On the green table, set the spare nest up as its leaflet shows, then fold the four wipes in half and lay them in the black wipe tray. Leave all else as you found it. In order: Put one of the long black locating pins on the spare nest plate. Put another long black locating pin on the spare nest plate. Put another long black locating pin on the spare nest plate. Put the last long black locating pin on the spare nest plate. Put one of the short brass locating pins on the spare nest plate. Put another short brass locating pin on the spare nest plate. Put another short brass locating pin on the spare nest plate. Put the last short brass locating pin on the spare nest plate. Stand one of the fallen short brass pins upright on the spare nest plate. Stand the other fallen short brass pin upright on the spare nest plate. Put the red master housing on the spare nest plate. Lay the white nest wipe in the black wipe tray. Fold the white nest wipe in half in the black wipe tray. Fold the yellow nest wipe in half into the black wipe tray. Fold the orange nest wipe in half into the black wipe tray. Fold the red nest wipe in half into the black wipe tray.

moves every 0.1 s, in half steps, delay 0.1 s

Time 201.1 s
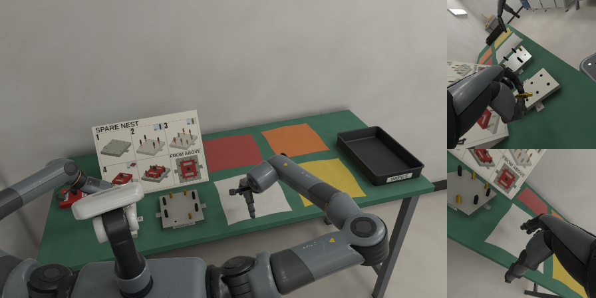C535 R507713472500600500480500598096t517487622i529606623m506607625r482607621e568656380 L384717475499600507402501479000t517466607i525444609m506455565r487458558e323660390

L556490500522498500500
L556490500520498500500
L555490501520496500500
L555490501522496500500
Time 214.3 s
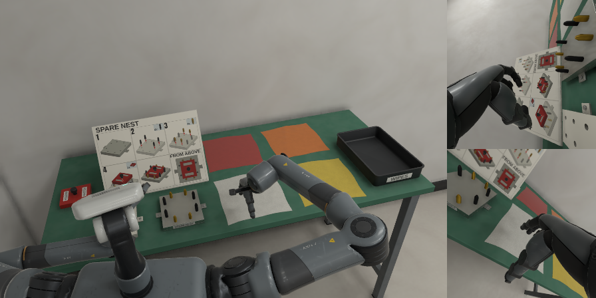C535 R507714472500600500480500598096t517487622i529606623m506607625r482607621e568656380 L404703479465554577439549438029t517484608i527422609m506457574r487460567e323690392

L429494521483476479500
L431494521484476478500
L429492521484476478500
L427492522483478479500
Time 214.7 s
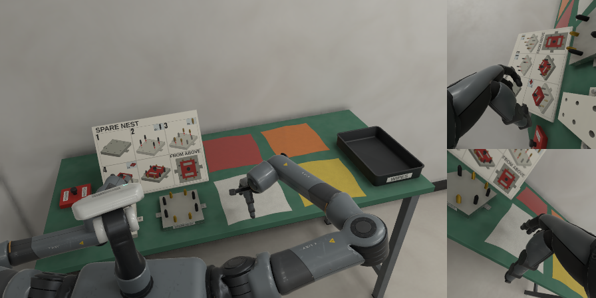C535 R507713472500600500480500598096t517487622i529606623m506607625r482607621e568656380 L388702484463569562459548422029t517484608i527422609m506457574r487460567e320682386

L429492523483478479500
L431494522484476478500e495460483
L429496523484476478500e498464486
L428498524484478478500
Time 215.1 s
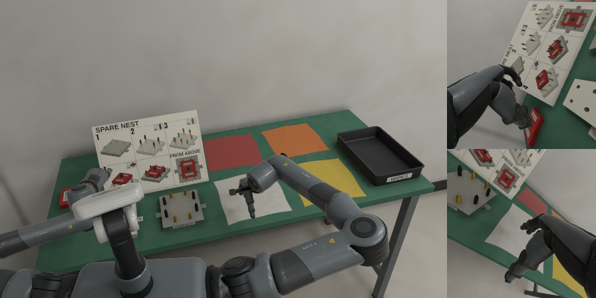C535 R507713472500600500480500598096t517487622i529606623m506607625r482607621e568656380 L375702488465581547479542412029t517484608i527422609m506457574r487460567e319675383

L434504528484478478500
L438512533483476479500
L442518538483478479500
L443522539484478478500
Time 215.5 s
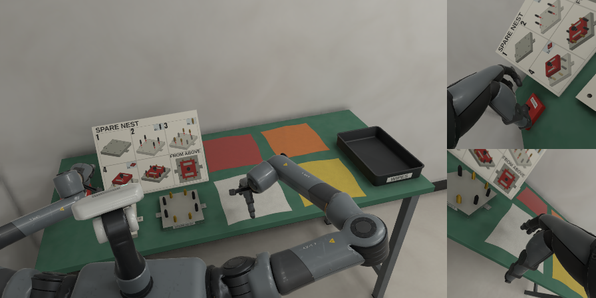C535 R507713472500600500480500598096t517487622i529606623m506607625r482607621e568656380 L361704494473591530501532405029t517484608i527422609m506457574r487460567e319673383

L445524539485478480500
L446524536483478481500
L449520534486480482500
L454518530489482483500
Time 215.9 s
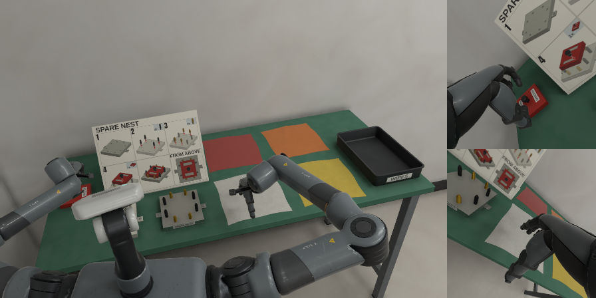C535 R507713472500600500480500598096t517487622i529606623m506607625r482607621e568656380 L349709502484598515521518404029t517484608i527422609m506457574r487460567e321677389

L461516525489484485500
L464514524490486487500
L469512520492488491500
L475510517492490492500
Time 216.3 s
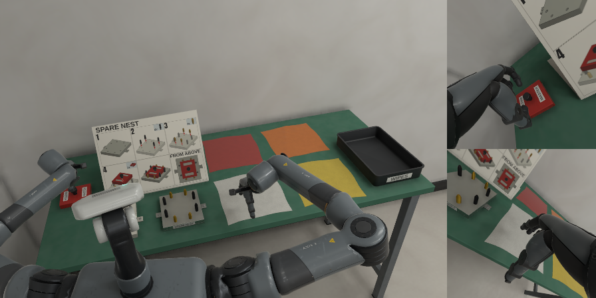C535 R507713472500600500480500598096t517487622i529606623m506607625r482607621e568656380 L341713508494600505533507406029t517484608i527422609m506457574r487460567e323680396

L479508513495492493500
L485508511495494493500
L488506507497494497500
L492502506499496498500
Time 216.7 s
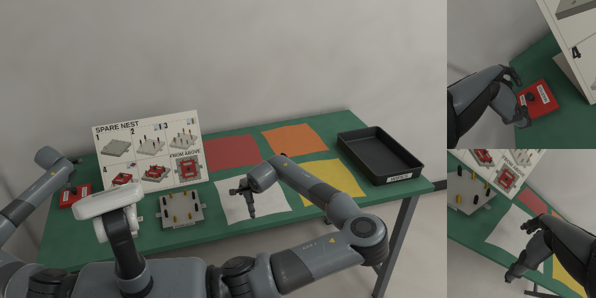C535 R507713472500600500480500598096t517487622i529606623m506607625r482607621e568656380 L337715511500600500538500408029t517484608i527422609m506457574r487460567e325682400

hold
hold
hold
L498502501
L497506503500498500500
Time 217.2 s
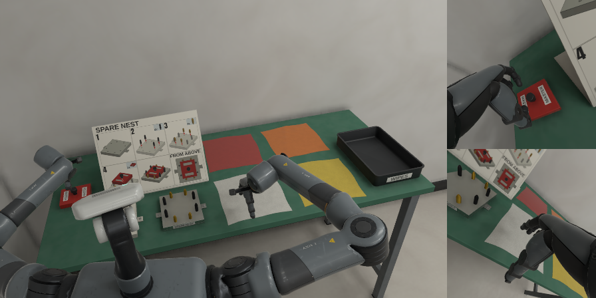C535 R507713472500600500480500598096t517487622i529606623m506607625r482607621e568656380 L336715511500600500540500408029t517484608i527422609m506457574r487460567e326682401

L497512503500496500500
L496516506500496500500
L493522509500494500500
L492524512500494500500
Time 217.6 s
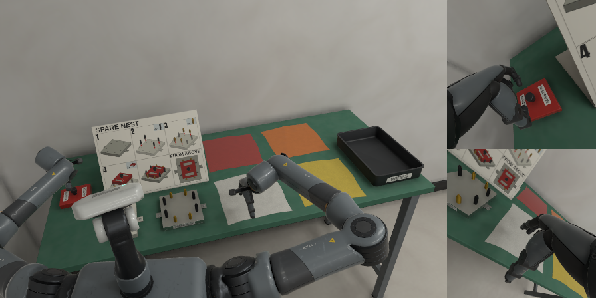C535 R507714472500600500480500598096t517487622i529606623m506607625r482607621e568656380 L336717512500600500542500409029t517484608i527422609m506457574r487460567e326683401

L492526512500494500500
L491528510500494500500
L496530506500496500500
L497530503
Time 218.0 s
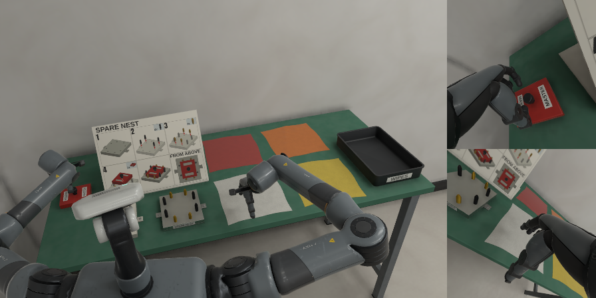C535 R507714472500600500480500598096t517487622i529606623m506607625r482607621e568656380 L334723515500600500546499411029t517484608i527422609m506457574r487460567e328686404

L499530503501498502500e501502502
L500530500e500504500
L500524500
L500520500
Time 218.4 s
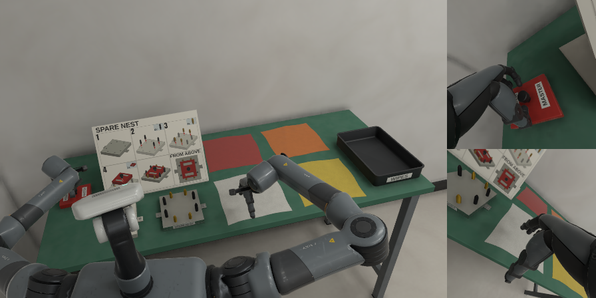C535 R507714472500600500480500598096t517487622i529606623m506607625r482607621e568656380 L333730515500600500547500412029t517484608i527422609m506457574r487460567e328688404

L499514498
L499510498
Lm500500501
Lm500500502
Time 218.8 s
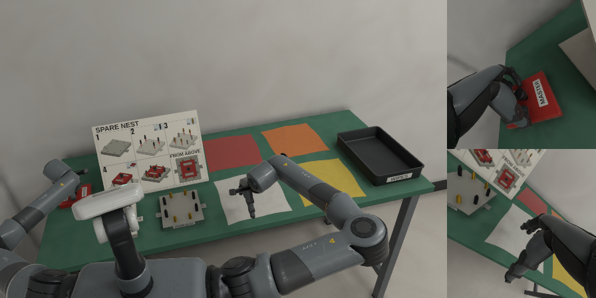C535 R507713472500600500480500598096t517487622i529606623m506607625r482607621e568656380 L333732515500600500547500412029t517484608i527422609m506456573r487460567e328689403

hold
hold
L503504501501500497500m500499503
L503504501500500496500
L503500501501502491500
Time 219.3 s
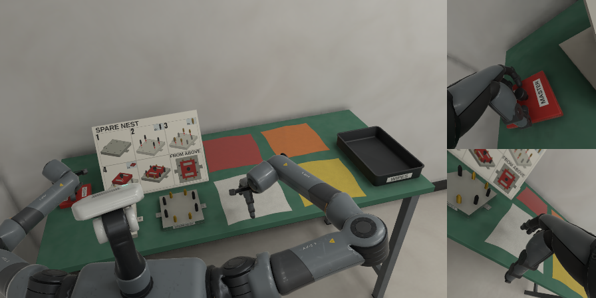C535 R507713472500600500480500598096t517487622i529606623m506607625r482607621e568656380 L333733515501600501548500412029t517484608i527422609m506456575r487460567e328689403

L503498501503502488500m500500502
L500498500505500487500
L499498498505500485500
L500500500504500483500m500500499
